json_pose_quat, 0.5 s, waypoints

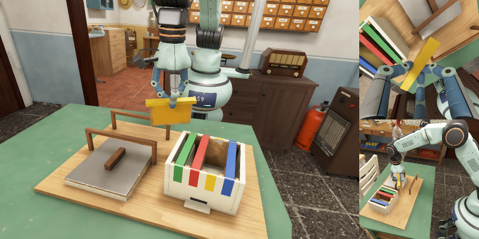R 549 -90 199, -8 1 -100, -95 -32 7, 16, tips 0 -22 147, 10 9 143, -8 9 143. Base. Camera 1016 -17 391, -88 -9 -47, -14 99 7
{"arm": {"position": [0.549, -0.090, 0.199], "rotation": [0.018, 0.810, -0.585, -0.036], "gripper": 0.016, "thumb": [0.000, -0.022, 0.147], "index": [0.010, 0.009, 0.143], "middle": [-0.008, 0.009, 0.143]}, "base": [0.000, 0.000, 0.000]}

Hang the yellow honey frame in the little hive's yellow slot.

{"arm": {"position": [0.601, -0.023, 0.207], "rotation": [-0.014, 0.945, -0.326, -0.020], "gripper": 0.001, "thumb": [0.000, -0.009, 0.142], "index": [0.006, 0.002, 0.140], "middle": [-0.005, 0.002, 0.140]}}
